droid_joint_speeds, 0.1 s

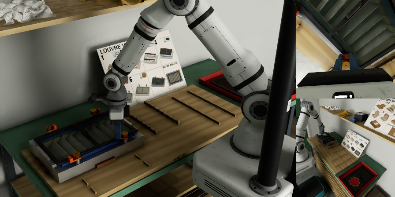R joints -31 34 114 0 31 -20, 476 249 96, 0 0 -100, 77 -64 0, 19. Torso joints 586. Camera -490 947 886, 66 -58 -48, -66 -75 -1

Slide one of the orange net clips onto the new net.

[0.11, 0.00, 0.00, 0.03, 0.01, 1.91, 0.85, 0.000]
